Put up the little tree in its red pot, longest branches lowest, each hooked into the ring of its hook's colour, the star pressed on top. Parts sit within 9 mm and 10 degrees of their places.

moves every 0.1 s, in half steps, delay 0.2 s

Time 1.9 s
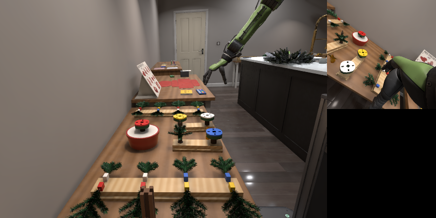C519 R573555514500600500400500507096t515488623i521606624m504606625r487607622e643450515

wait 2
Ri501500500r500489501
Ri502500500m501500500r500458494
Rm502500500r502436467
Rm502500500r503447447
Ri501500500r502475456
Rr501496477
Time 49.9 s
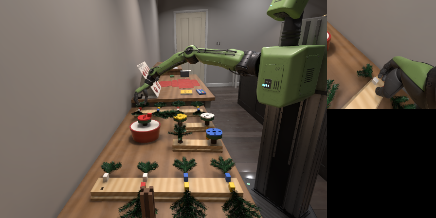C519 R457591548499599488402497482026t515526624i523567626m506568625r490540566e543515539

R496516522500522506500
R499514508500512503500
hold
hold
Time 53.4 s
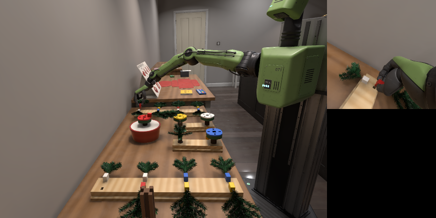C519 R454593554494599486400495505009t515534624i523558625m506558625r490541558e542517538

R535492434498448491500r500501499
R528484414498444494500
R522474404496444498500
R522470401496444501500
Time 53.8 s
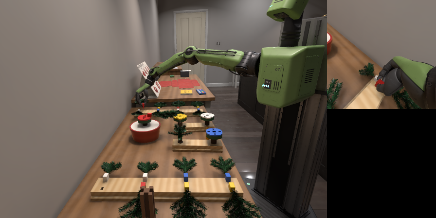C519 R460591544505599484404501474009t515534624i523558625m506558625r490542556e543515539

R526468400497442503500
R530466401495442504500
R533466410495448504500
R532468421495452504500
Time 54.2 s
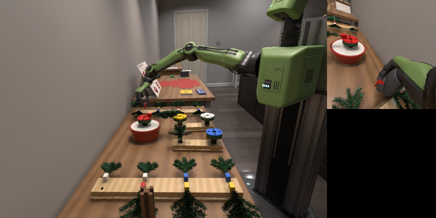C519 R465585523511598486423500437009t515535624i523558625m506558625r490543555e541510536

R531472435497458505500
R526478451495468504500
R516486473497482503500
hold
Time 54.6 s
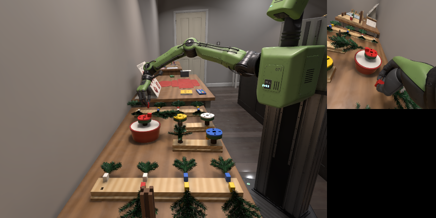C519 R471579508512598487448495415009t515535624i523558625m506558625r490543555e541504533

hold
hold
R502494499e500494500
R502482499e500480500
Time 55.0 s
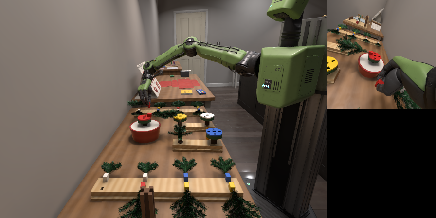C519 R472578506512598487452494412009t515535624i523558625m506558625r490543555e541503533

R502466499t501518494m500492496e500466500
R501458502e500458500
R501460502e500460500
R500474500e500474500
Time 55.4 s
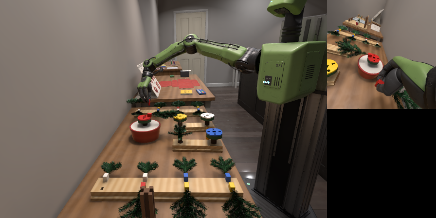C519 R472573506512598487452494413009t514534624i523558625m507558625r490543555e541499533

hold
hold
hold
B500500508
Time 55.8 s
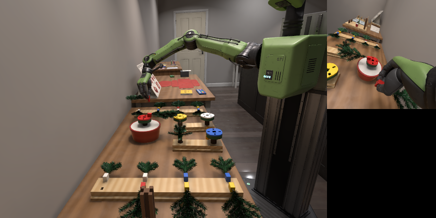C519 R472568506512598487452494413009t514534624i523558625m507559625r490543555e541493533

B500500523
R500498497 B500500542
R500498494 B500500556
R500498494 B500500563
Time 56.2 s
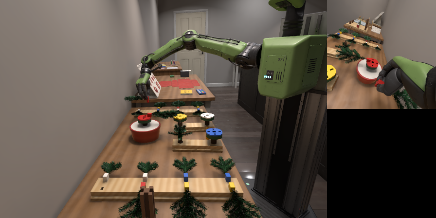C519 R470568499512598487455494411009t514534624i523558625m507559625r490543555e539494530

B500500562
B500500553
B500500537
B500500518
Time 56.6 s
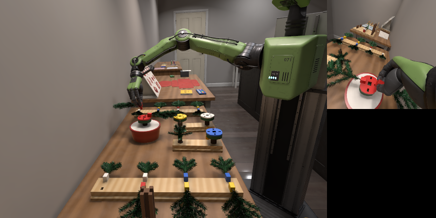C519 R464568468515598490472494404009t514534624i523558625m507559625r490543555e526493512

R501500504
R500500506
hold
hold
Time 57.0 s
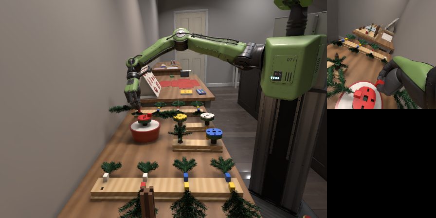C519 R463568459515598490477494403009t514534624i523558625m507559625r490543555e522493504

hold
R498502501500494506500
R497504503501488513500
R493506504499486517500
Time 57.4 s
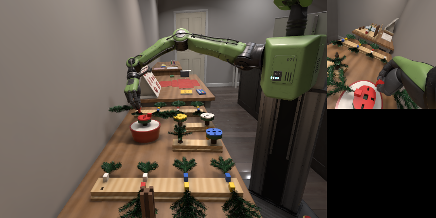C519 R463568460515598490477494403009t514534624i523558625m507559625r490543555e522494504

R492504507499486517500
R491504514500488516500
R489504518499492511500
R493504514t503518494i499491497m499491496
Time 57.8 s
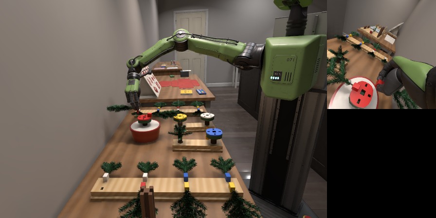C519 R462569461504599491488491401009t514534624i523558625m507559625r490543555e523494505

R497502505500500503500
hold
hold
hold
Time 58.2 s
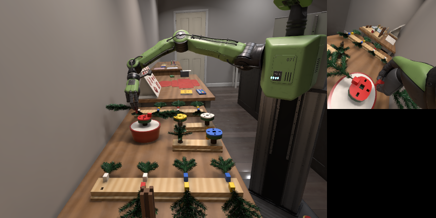C519 R460570464500600491490491401009t515534624i524558625m507559625r490543555e523495506

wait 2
R507508505503498495500
R514518509506496492500
R514524509
R509522508
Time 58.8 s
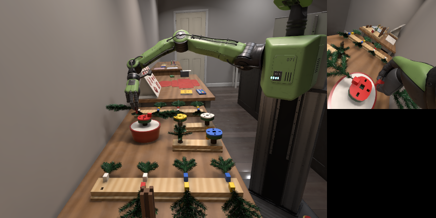C519 R461571464502600492491492401009t515534624i524558625m507559625r490543555e523495506

R507518505
R503512500
R502510499501502502500
R502512499
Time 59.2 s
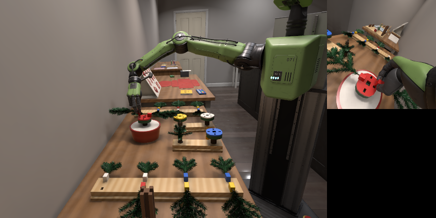C519 R463575466504600493492494401009t515534624i524558625m507559625r490543555e522497506

R500510500
hold
hold
hold
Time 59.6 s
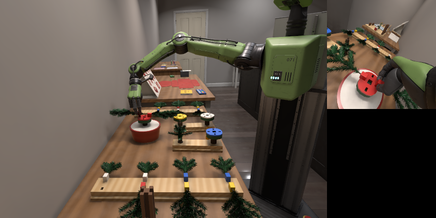C519 R463578466503600494491494401009t515534624i524558625m507559625r490543555e522498506

R502504499500500503500
R502510499
R502512499
R502510499501502502500
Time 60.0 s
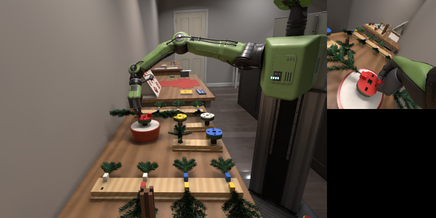C519 R463578466503600494491494401009t515534624i524558625m507559625r490543555e522498506

R500506500
Rt502514495i499493497m499493497
Rt501505499i500498499m500498499
Rt500499500i500501500m500501500
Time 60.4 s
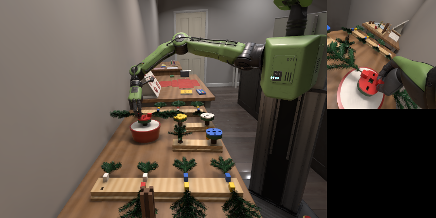C519 R463580466502600495490495401009t515534624i524558625m507559625r490543555e522498507

Rt500498500i500502500m500502500
Rt500497500i500503500m500503500
Rt500496500i500504500m500504500
Rt500495500i500506500m500505500r500498505
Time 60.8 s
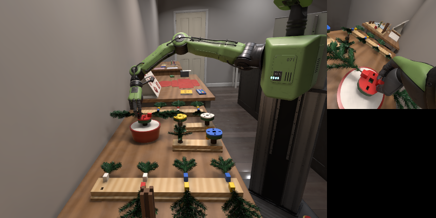C519 R463580466502600495490495401013t515533624i524560626m507560626r490543555e522498507

Rr500497506
Rr500497507
Rr500499506
R502498499
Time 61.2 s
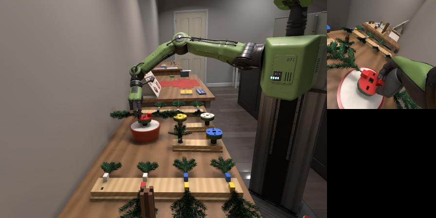C519 R463580466502600495490495401023t514528624i524565625m507565625r490541559e522498507

R500488500499498498500r500501503
R500478500497498497500
R500472500497498497500m499500500
R498470501496498495500t501499500i500501500m499502500
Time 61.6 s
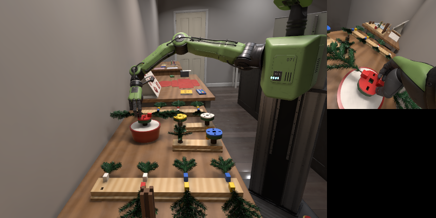C519 R463580466502600494490494401024t514527624i524566625m507566625r490540565e522498507

R496468511495500494500
R493468528493506492500m500501500
R490488552492516491500
R488512572492524491500
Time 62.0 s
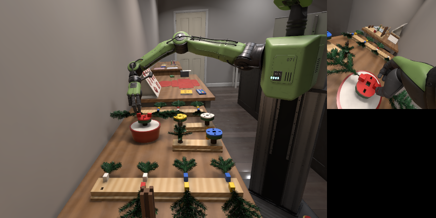C519 R463573466505599491491492401026t515527624i524567625m506567625r490540566e523497507

R492544579493532492500
R492568576495538494500
R486580569498544501500
R478580562501546507500
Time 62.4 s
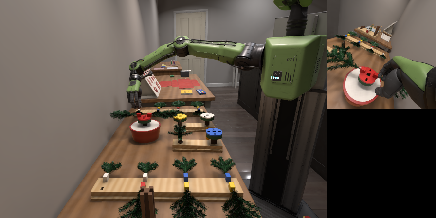C519 R461575479509598484475487404026t515526624i524567625m506567625r490540566e525503514

R477576552504544510500
R483572541505542509500
R494560527502532506500
R505548512501522502500
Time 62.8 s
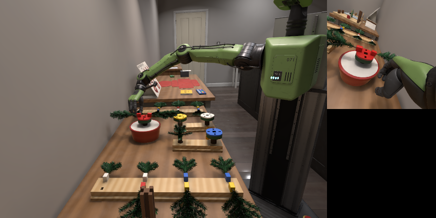C519 R457592493501598482446485417026t515526624i524567625m506567625r490540566e530513522

R505528503500512500500
hold
hold
hold
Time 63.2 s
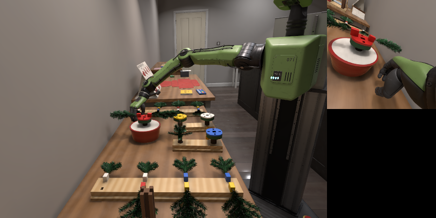C519 R457602496496599484432485428026t515526624i524567625m506567625r490540566e533518526

R500496500
R500490500e500492500
R500480500e500480500
R502470499e501470502
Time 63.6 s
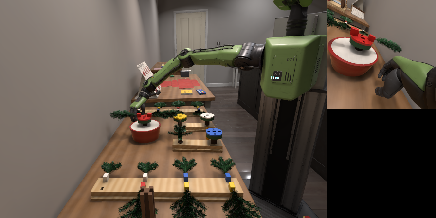C519 R457602496496599484432485428026t515526624i524567625m506567625r490540566e533518526

R502460499e500462500
R502452499e500456500
R502444499e499452498
R503444500e499452498
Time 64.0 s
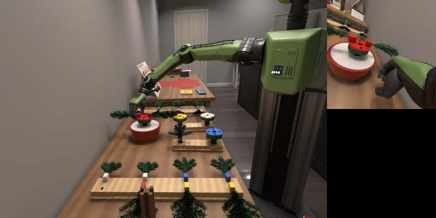C519 R457595496496599484432485428026t515526624i524567625m506567625r490540566e533513526

R503450500e500454500
R503452500e500454500
R504452499e500454500
R504448499e500454500
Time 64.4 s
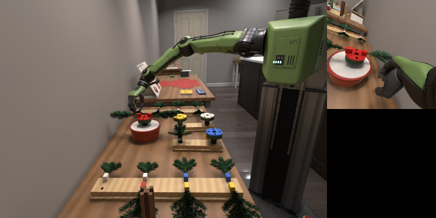C519 R456584496496598483433485428026t515526624i524567625m506567625r490540566e533502526

R504450499e500454500
R503452500e500454500
R503452500e500454500
R503452500e500454500
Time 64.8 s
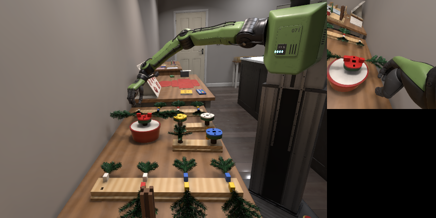C519 R456574496496598483433485427026t515526624i524567625m506567625r490540566e533492526

R503450500e500454500
R504450499e500454500
R504450499e500454500
R503452500e500454500
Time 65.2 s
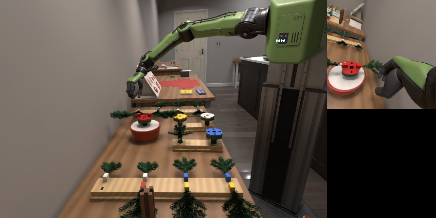C519 R456564496496598483433485428026t515526624i524567625m506567625r490540566e533482526

R503452500e500454500
R503452500e500454500
R504452499e500454500
R503454497e500454500
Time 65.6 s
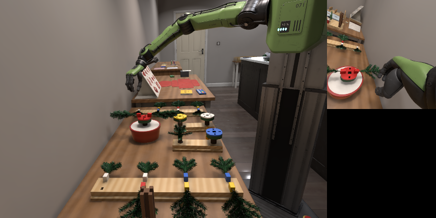C519 R456554496496598483433485428026t515526624i524567625m506567625r490540566e533472526

R502460499e501458502
R503468500e503464503
R501480502e501476502
R500492500e500490500
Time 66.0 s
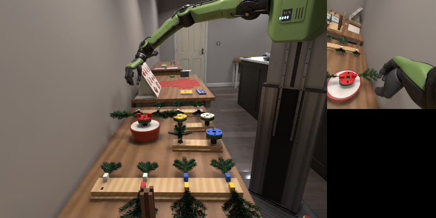C519 R457545496496599484432485428026t515526624i524567625m506567625r490540566e533463526

hold
hold
hold
hold
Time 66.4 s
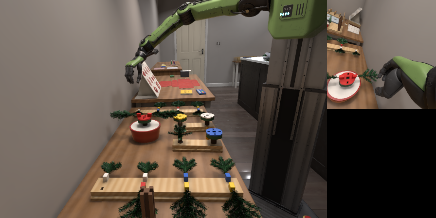C519 R457543496496599484432485428026t515526624i524567625m506567625r490540566e533460526

hold
R500498500 B500500491
B500500475
R500498503 B500500456
R502500506 B500500443
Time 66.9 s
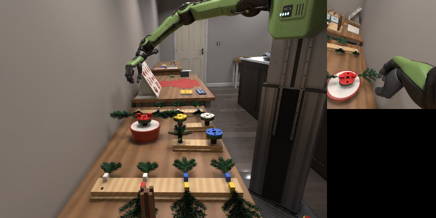C519 R457543499496599484431485429026t515526624i524567625m506567625r490540566e533460527

R502500506 B500500437
B500500439
B500500450
B500500466
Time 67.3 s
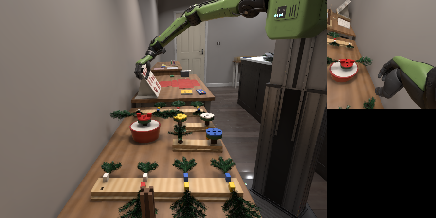C519 R468543529493599485421485441026t515526624i524567625m506567625r490540566e546460542

R499498496
R498498494
hold
hold
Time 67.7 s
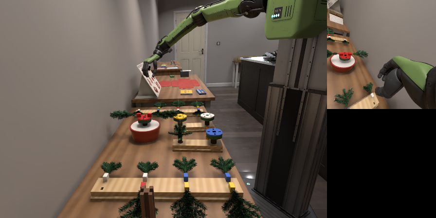C519 R475543543491598485416485448026t515526624i524567625m506567625r490540566e557460551

hold
hold
R510520505500506500500
R519542510502514499500
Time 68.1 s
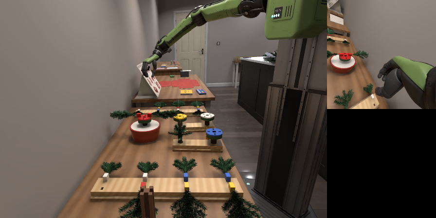C519 R475543541492599485416485448026t515526624i524567625m506567625r490540566e556460551

R532560515502520496500
R540568518502522496500
R548574521502526496500
R555578521502528493500
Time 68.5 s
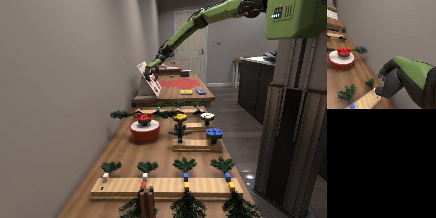C519 R479552544492599487411487457026t515526624i524567625m506567625r490540566e559463552

R561576518503528492500
R564574518505526493500
R568572517505528493500
R575572516503528492500
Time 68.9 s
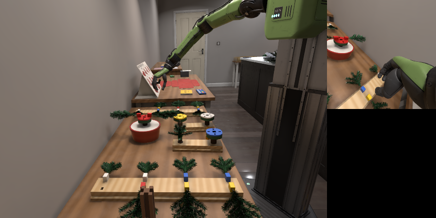C519 R491569548494599490404492475026t515526624i524567625m506567625r490540566e567471556

R577568512505528490500
R577564509506528492500
R571554505506524492500
R564546500505520493500
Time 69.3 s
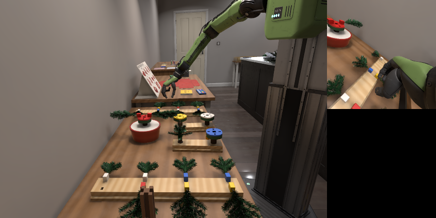C519 R507584551498600494400498495026t515526624i524567625m506567625r490540566e577479558

R550536496503514495500
R536526495503510497500
R519514497502506499500
R507504499
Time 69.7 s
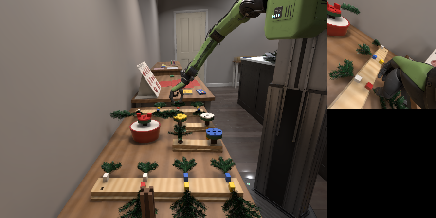C519 R519593551502600497400502508026t515526624i524567625m506567625r490540566e586486558

hold
hold
hold
hold
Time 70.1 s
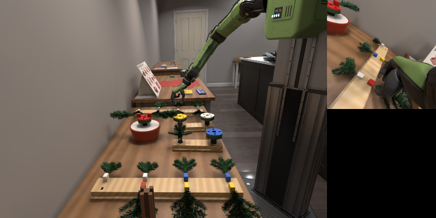C519 R521594551502600497401503510026t515526624i524567625m506567625r490540566e588487558

hold
R498506489500500503500
R497514479500498506500
R499522474500498506500
R498528480501500507500
R499528487
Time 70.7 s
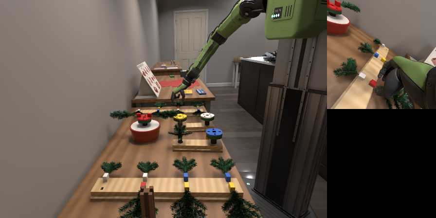C519 R520595549501600497400501510026t515526624i524567625m506567625r490540566e590490557

R499522493500500503500t500504500i500495500m500496500
R499512498500500503500m500495500
Rt500504500i499494500m500495500
R500500500t500504500i499494500m500495500
